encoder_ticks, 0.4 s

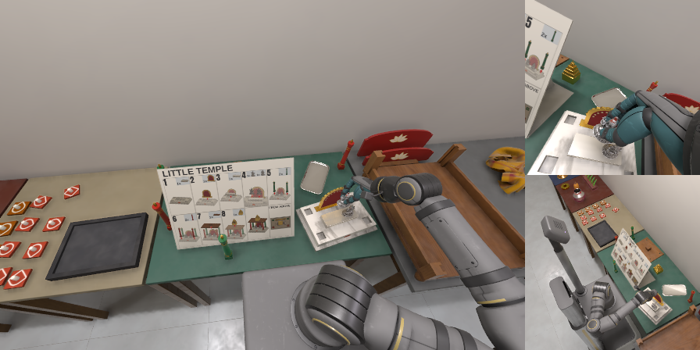R joints 129 83 105 136 -66 58 20, 333 -144 165, -3 34 -94, 99 -11 -7, 8, tips 12 27 104, 18 46 106, 4 49 105. Torso joints 505. Base. Camera 14 149 711, 62 -7 -78, -12 -99 0
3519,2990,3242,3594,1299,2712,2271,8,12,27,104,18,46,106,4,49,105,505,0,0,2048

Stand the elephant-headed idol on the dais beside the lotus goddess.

3501,3091,3081,3588,1253,2705,2050,0,14,38,101,17,38,103,4,46,104,505,0,0,2048
